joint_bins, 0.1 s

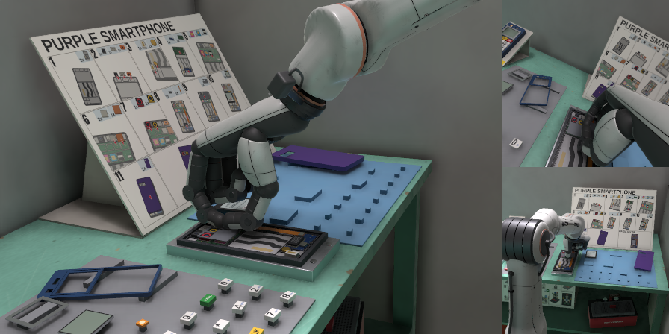R joints 3 7 110 10 28 -14, 673 32 778, 5 18 -98, 99 -10 3, 0, tips 25 60 151, 28 74 154, 9 61 94, -13 58 83, -30 57 75. Torso joints 239. Base. Camera 281 654 1098, 47 -83 -30, -88 -47 -5

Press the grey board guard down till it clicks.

128 128 128 128 128 128 0 128 128 128 128 128 128 128 128 128 128 128 128 128 128 128 128 128 128 128
